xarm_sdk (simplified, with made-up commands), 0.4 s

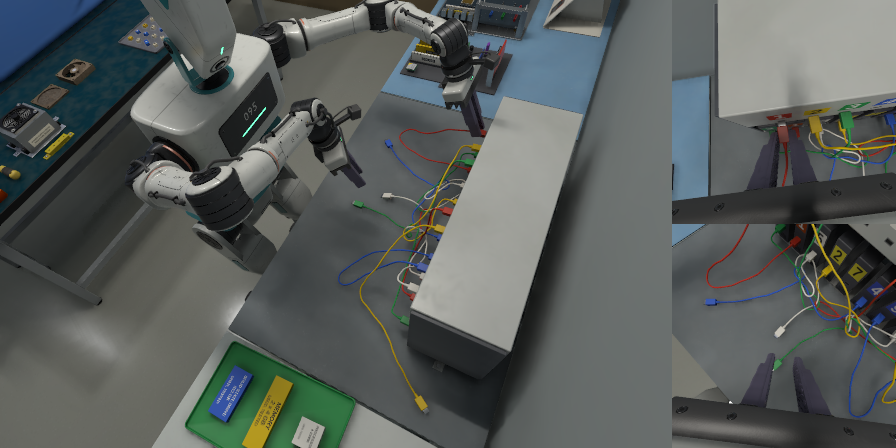R 376 63 149, 27 21 -94, 62 -79 0, 30. L 608 294 186, 40 1 -92, 0 -100 -1, 16. Base. Camera 712 -481 968, -33 41 -85, 88 46 -13
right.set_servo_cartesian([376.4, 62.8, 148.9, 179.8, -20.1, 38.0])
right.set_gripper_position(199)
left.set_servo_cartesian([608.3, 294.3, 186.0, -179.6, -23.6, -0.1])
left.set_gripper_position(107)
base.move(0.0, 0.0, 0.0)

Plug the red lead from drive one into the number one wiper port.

right.set_servo_cartesian([376.4, 62.8, 149.0, 179.8, -20.1, 38.0])
left.set_servo_cartesian([622.6, 294.8, 186.2, -179.4, -24.4, -0.3])
left.set_gripper_position(0)
base.move(-0.3, 0.0, 0.0)
